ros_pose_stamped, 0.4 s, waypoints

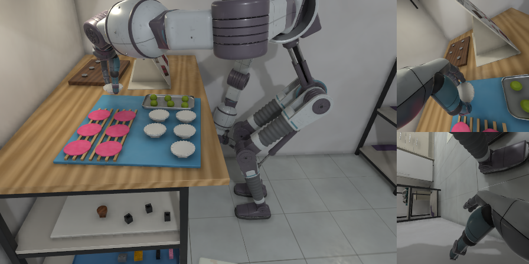R 6 -358 232, -80 -60 1, -47 62 -62, 119, tips 21 -14 152, 30 130 154, 6 130 155. L 684 313 910, 0 0 -100, -49 87 0, 64, tips 22 -16 153, 33 -100 155, 9 -100 155. Base. Camera 333 1229 1306, 2 -84 -54, -100 -5 3
right_pose: {position: {x: 0.0058, y: -0.3577, z: 0.2317}, orientation: {x: -0.010, y: -0.705, z: 0.434, w: 0.561}}
right_gripper: {position: 0.1190}
right_thumb: {thumb_x: 0.0213, thumb_y: -0.0136, thumb_z: 0.1519}
right_index: {index_x: 0.0299, index_y: 0.1296, index_z: 0.1536}
right_middle: {middle_x: 0.0058, middle_y: 0.1303, middle_z: 0.1545}
left_pose: {position: {x: 0.6844, y: 0.3134, z: 0.9105}, orientation: {x: 0.256, y: -0.967, z: 0.001, w: 0.001}}
left_gripper: {position: 0.0639}
left_thumb: {thumb_x: 0.0217, thumb_y: -0.0158, thumb_z: 0.1534}
left_index: {index_x: 0.0333, index_y: -0.1001, index_z: 0.1548}
left_middle: {middle_x: 0.0087, middle_y: -0.1002, middle_z: 0.1547}
base: {forward: 0.0000, left: 0.0000, turn_left: 0.000}

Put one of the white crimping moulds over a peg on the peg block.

right_pose: {position: {x: 0.0056, y: -0.3575, z: 0.2318}, orientation: {x: -0.010, y: -0.706, z: 0.433, w: 0.561}}
right_thumb: {thumb_x: 0.0212, thumb_y: -0.0135, thumb_z: 0.1519}
right_index: {index_x: 0.0300, index_y: 0.1295, index_z: 0.1536}
right_middle: {middle_x: 0.0057, middle_y: 0.1302, middle_z: 0.1545}
left_pose: {position: {x: 0.7583, y: 0.1831, z: 0.9106}, orientation: {x: 0.147, y: -0.989, z: 0.002, w: 0.000}}
left_gripper: {position: 0.0490}
left_thumb: {thumb_x: 0.0223, thumb_y: -0.0306, thumb_z: 0.1522}
left_index: {index_x: 0.0327, index_y: -0.0930, index_z: 0.1544}
left_middle: {middle_x: 0.0087, middle_y: -0.0927, middle_z: 0.1534}
base: {forward: 0.0001, left: -0.0001, turn_left: 0.000}
